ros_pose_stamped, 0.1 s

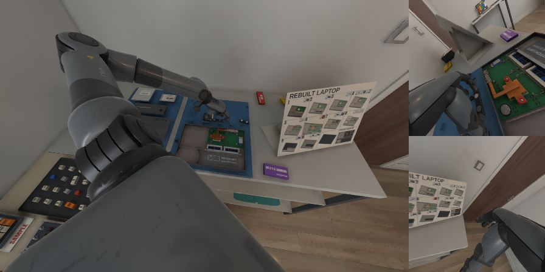R 582 -242 373, 0 0 -100, 100 0 0, 96, tips 17 -13 122, 29 106 123, 6 107 125, -18 107 121. L 481 370 59, 1 0 -100, -76 65 0, 32, tips 17 -13 111, 27 -80 113, 6 -45 64, -14 -43 56. Base. Head 48 55. Camera 99 53 604, 39 43 -82, 74 -68 0
right_pose: {position: {x: 0.5817, y: -0.2416, z: 0.3732}, orientation: {x: -0.707, y: -0.707, z: 0.000, w: 0.001}}
right_gripper: {position: 0.0960}
right_thumb: {thumb_x: 0.0168, thumb_y: -0.0127, thumb_z: 0.1219}
right_index: {index_x: 0.0291, index_y: 0.1060, index_z: 0.1235}
right_middle: {middle_x: 0.0056, middle_y: 0.1070, middle_z: 0.1246}
right_ring: {ring_x: -0.0180, ring_y: 0.1068, ring_z: 0.1211}
left_pose: {position: {x: 0.4811, y: 0.3698, z: 0.0593}, orientation: {x: -0.417, y: 0.909, z: 0.000, w: 0.003}}
left_gripper: {position: 0.0323}
left_thumb: {thumb_x: 0.0172, thumb_y: -0.0133, thumb_z: 0.1110}
left_index: {index_x: 0.0269, index_y: -0.0797, index_z: 0.1127}
left_middle: {middle_x: 0.0056, middle_y: -0.0445, middle_z: 0.0636}
left_ring: {ring_x: -0.0136, ring_y: -0.0433, ring_z: 0.0561}
base: {forward: 0.0000, left: 0.0000, turn_left: 0.000}
head: {pan: 0.829, tilt: 0.954}

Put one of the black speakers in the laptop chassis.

right_pose: {position: {x: 0.5819, y: -0.2415, z: 0.3732}, orientation: {x: -0.707, y: -0.707, z: 0.000, w: 0.000}}
left_pose: {position: {x: 0.4438, y: 0.3349, z: 0.0571}, orientation: {x: -0.415, y: 0.910, z: -0.002, w: 0.001}}
left_gripper: {position: 0.0169}
left_thumb: {thumb_x: 0.0178, thumb_y: -0.0212, thumb_z: 0.1100}
left_index: {index_x: 0.0261, index_y: -0.0707, index_z: 0.1116}
left_middle: {middle_x: 0.0056, middle_y: -0.0446, middle_z: 0.0636}
left_ring: {ring_x: -0.0134, ring_y: -0.0434, ring_z: 0.0561}
head: {pan: 0.828, tilt: 0.954}
